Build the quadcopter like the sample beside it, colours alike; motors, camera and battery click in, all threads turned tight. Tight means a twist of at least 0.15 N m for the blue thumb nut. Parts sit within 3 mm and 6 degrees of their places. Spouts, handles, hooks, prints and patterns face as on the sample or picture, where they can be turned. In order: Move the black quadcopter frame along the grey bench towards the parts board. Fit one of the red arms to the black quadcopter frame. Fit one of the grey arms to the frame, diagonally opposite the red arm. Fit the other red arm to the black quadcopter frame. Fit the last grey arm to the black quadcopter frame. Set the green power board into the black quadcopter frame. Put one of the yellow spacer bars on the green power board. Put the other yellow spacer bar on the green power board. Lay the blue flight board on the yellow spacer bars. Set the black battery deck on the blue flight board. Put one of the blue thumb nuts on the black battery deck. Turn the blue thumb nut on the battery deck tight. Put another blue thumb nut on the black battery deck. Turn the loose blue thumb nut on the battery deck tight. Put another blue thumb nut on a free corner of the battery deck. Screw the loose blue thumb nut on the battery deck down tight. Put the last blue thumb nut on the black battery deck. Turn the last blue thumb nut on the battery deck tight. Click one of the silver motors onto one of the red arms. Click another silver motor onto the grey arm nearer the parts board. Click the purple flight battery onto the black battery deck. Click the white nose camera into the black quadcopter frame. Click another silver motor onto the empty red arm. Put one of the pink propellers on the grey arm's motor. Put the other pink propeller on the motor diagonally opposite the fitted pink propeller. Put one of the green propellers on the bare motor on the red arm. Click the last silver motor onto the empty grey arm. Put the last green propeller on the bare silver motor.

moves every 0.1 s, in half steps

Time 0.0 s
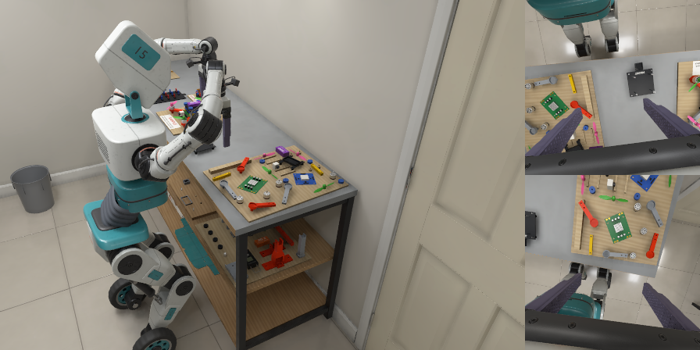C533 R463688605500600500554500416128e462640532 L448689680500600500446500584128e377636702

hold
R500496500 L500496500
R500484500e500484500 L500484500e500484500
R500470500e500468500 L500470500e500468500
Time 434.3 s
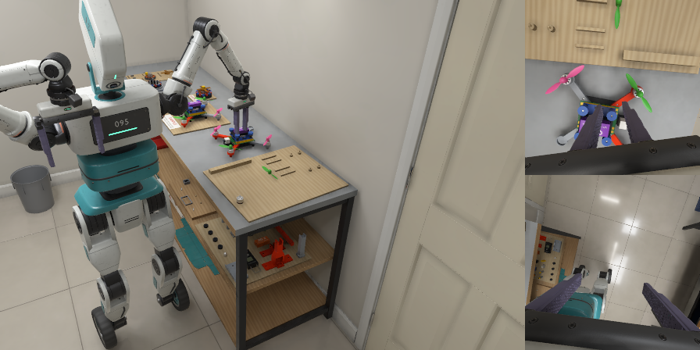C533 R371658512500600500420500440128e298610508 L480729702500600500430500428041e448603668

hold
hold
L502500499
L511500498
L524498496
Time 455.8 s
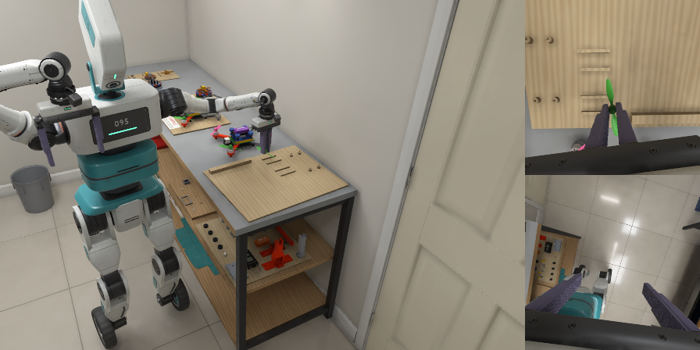C533 R371658513500600500420500440128e298610508 L509738673500600499425499434015e443696697

L472482604503482501500
L472482604503482501500
L474482603501480502500
L474484603500480500500
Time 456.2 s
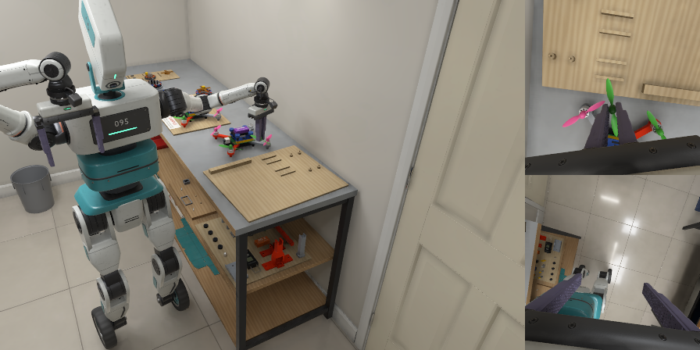C533 R371658513500600500420500440128e298610508 L503734695500600499435499424015e434695701

L472486604502480499500
L473488606503482501500e478486510
L473492606503482501500e487484509
L474498603503480501500
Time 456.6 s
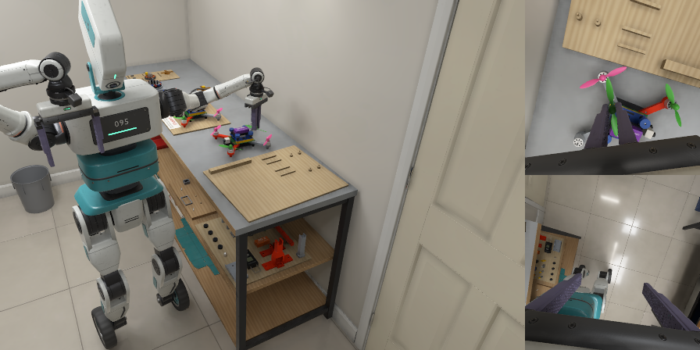C533 R371658513500600500420500440128e298610508 L497731718500600499447499415015e429692703

L472504604503480501500
L474510603502482499500
L476516602502482499500e506480505
L479516590503484501500e519492499
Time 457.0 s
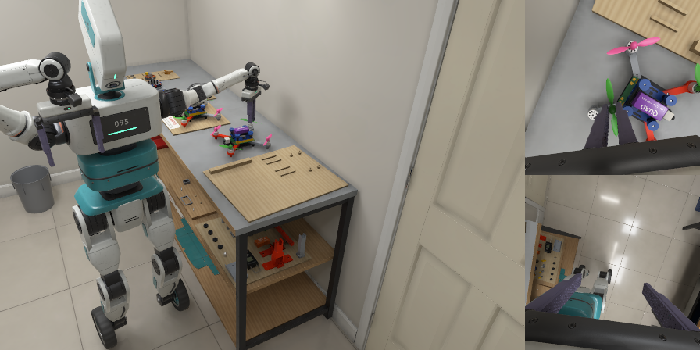C533 R371658513500600500420500440128e298610508 L491733741500600499460499408015e429686705

L482516573503486501500e523494499
L488514552503490501500e519492499
L492510537503494501500
L496504522503496501500
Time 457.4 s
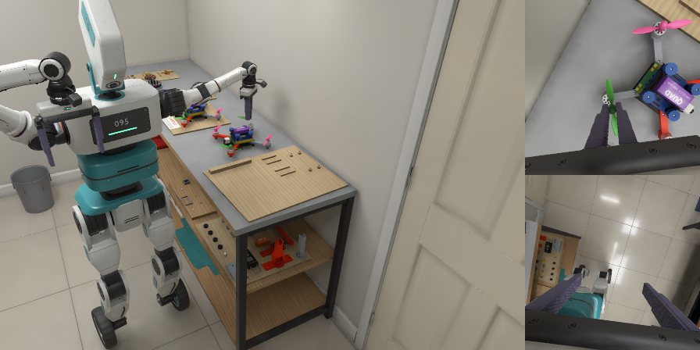C533 R371658513500600500420500440128e298610508 L488736752500600499467499406015e433684705

L499502513
hold
hold
hold
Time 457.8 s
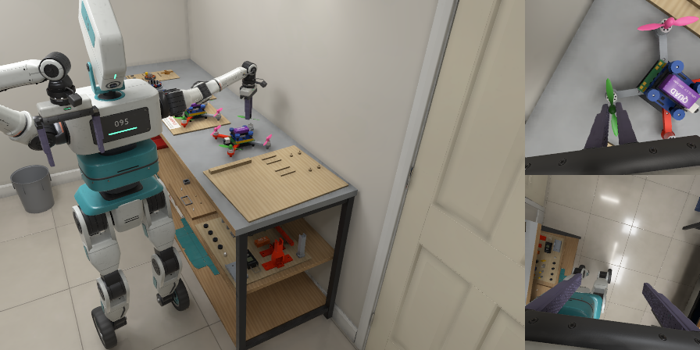C533 R371658513500600500420500440128e298610508 L487736755500600500468500405015e433683705

L509502496
L518506495e517506493
L518510495500498500500e520512491
L514514495e516514491
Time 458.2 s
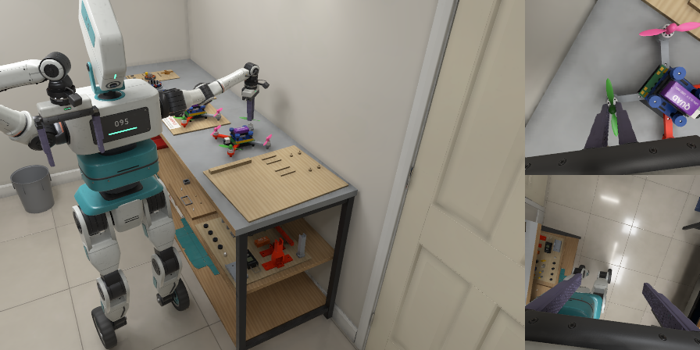C533 R371658513500600500420500440128e298610508 L490738754500600500469500405015e436684704

L506514498
L502514499
L500514500
L500514500
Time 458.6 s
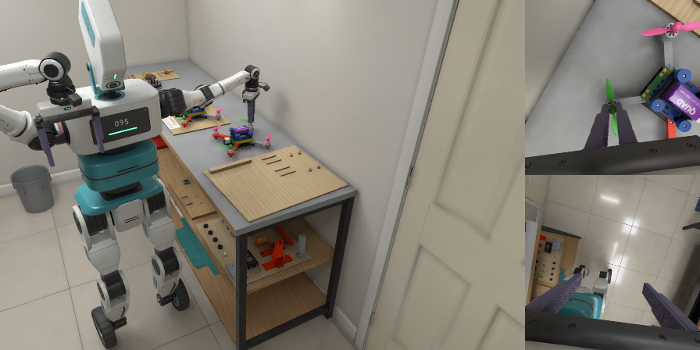C533 R371658513500600500420500440128e298610508 L491741754500600500469500405015e437686703

L500516500
L500518500
L500526500
L500526500
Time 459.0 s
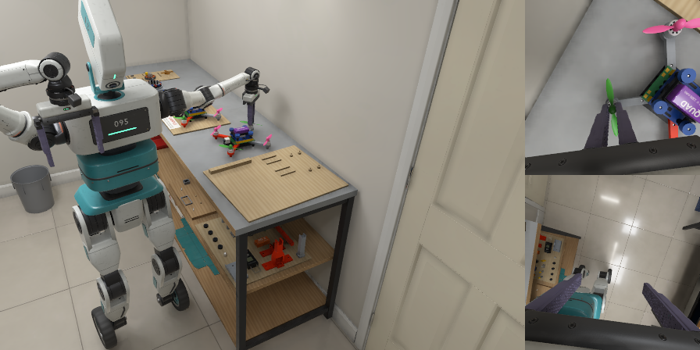C533 R371658512500600500420500440128e298610508 L491744754499600500469500405015e437687703

L500526500499500498500
L500526500
L500518500
L500510500
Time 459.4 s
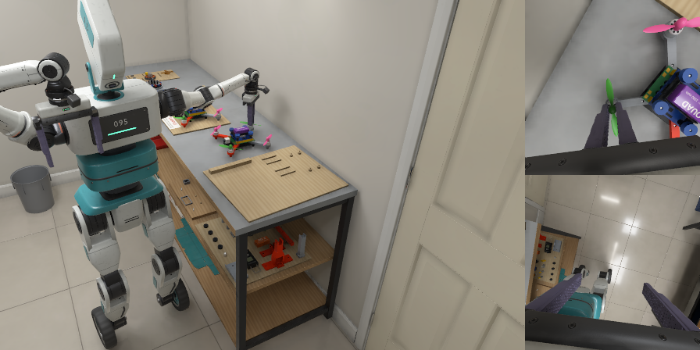C533 R370658512500600500420500440128e298610508 L491744754500600501469501405015e437688703

L500504500
L500502500
L500500500
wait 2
L500500500500500500515
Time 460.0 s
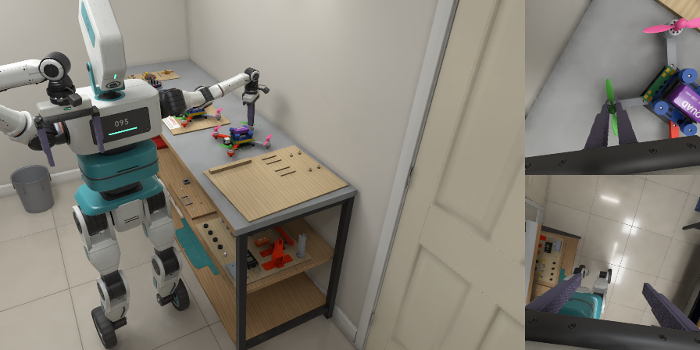C533 R371658513500600500420500440128e298610508 L491744754500600500469500405015e437688703

hold
hold
hold
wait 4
L500492500
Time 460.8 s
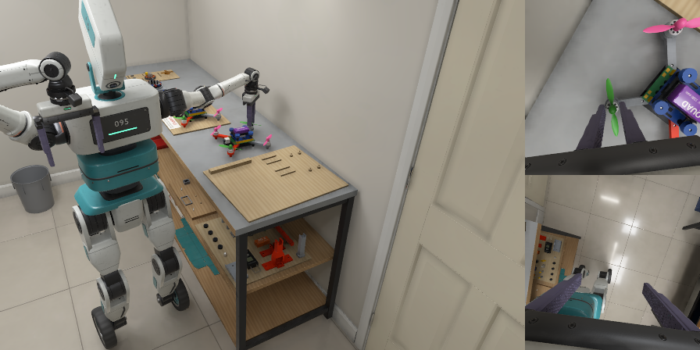C533 R371658513500600500420500440128e298610508 L491744754500600500469500405030e436688703

L500478500
L500458500
L500440500e506478505
L500424500e515474504
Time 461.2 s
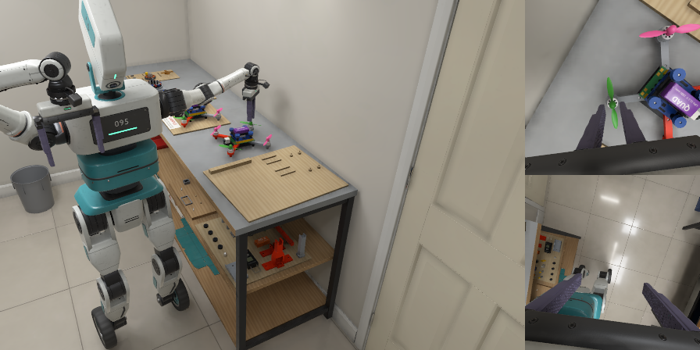C533 R371658513500600500420500440128e298610508 L491735754500600500469500405030e437684704

L502416499e524474500
L500424500e528476498
L500440500e530482494
L501468502e523490494
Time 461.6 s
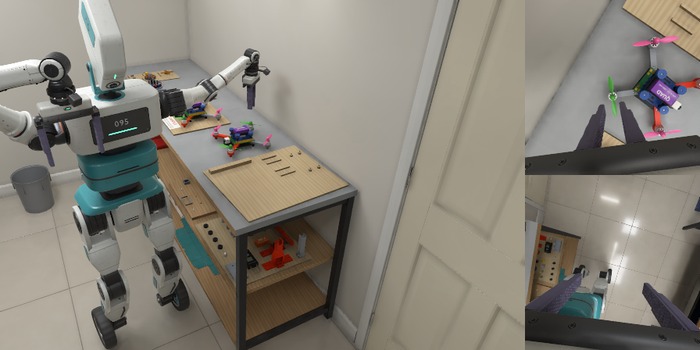C533 R371658513500600500420500440128e298610508 L491720754500600500469500405030e442679704

hold
hold
hold
hold
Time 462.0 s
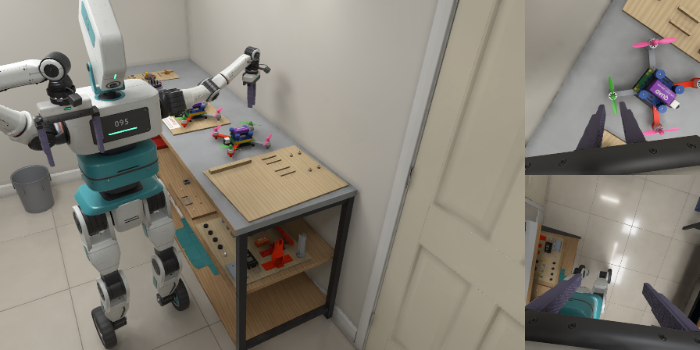C533 R371658513500600500420500440128e298610508 L491718754500600500469500405030e443679703

hold
hold
hold
hold
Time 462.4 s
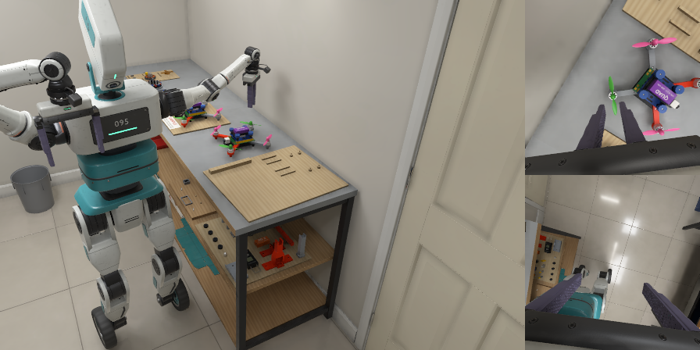C533 R371658513500600500420500440128e298610508 L491718754500600500469500405030e443679703

hold
hold
hold
hold
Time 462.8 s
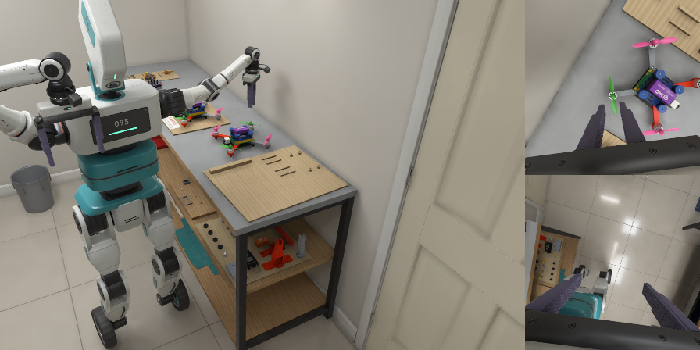C533 R371658513500600500420500440128e298610508 L491718754500600500469500405030e443679703

done
